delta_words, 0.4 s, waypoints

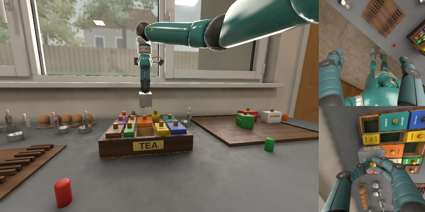R -64 9 552, -1 100 7, 12 7 -99, 3, tips 0 -11 145, 12 9 146, -12 10 146. L -377 -209 71, 0 100 0, 69 0 72, 126, tips 0 75 145, 12 -74 147, -12 -74 147. Base. Head -46 9. Camera 206, 0 16 99, 100 0 0

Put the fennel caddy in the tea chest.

R left 8 down 16 away 4 ccw 1 close 3t500510496i500493496m500492497 L right 0 B500500500
